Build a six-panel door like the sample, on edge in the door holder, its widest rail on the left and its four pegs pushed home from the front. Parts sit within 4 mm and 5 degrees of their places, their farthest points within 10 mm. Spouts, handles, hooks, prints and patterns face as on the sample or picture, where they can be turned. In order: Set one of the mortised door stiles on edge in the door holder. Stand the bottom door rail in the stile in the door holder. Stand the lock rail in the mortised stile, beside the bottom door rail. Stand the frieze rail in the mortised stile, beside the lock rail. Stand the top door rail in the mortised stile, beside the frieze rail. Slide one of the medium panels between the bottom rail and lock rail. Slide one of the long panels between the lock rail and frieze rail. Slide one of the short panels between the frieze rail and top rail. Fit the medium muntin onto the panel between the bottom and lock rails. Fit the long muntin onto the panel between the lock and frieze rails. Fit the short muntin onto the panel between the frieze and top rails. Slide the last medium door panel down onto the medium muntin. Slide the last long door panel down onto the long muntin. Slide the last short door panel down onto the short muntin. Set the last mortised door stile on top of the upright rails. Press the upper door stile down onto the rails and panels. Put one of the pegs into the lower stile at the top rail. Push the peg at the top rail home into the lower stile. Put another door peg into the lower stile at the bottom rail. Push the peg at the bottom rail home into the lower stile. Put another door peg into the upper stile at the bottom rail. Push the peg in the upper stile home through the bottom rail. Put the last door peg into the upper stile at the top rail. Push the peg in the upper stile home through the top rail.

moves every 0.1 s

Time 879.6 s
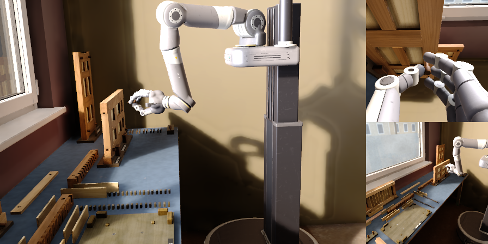C512 R441561695412503548501400508010t500483676i530501676m500517678r470505677e492464638

R491500452497487505500e510506478
R493500451497488504500
R494500451498489504500t500504498
R495501452498489504500e511505480
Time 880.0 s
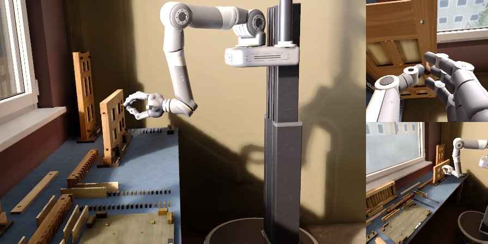C512 R438561673405499531505401513011t500483676i530503677m500517678r470506677e498466628

R491500457498490503500e508504487
R486500467499492502500e504503494
R483501481499494501500
R485500493
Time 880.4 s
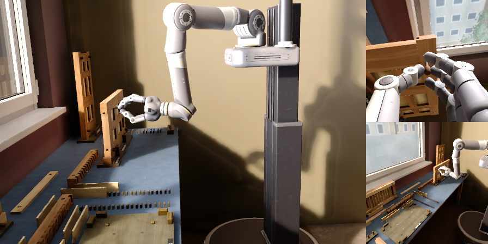C512 R433561657402496520507402516011t500483676i530503677m500517678r470506677e500467625

R491499499t500505498m500492497r500499499
Rt500504499m500493497r500500499
R500500501r500501500
hold
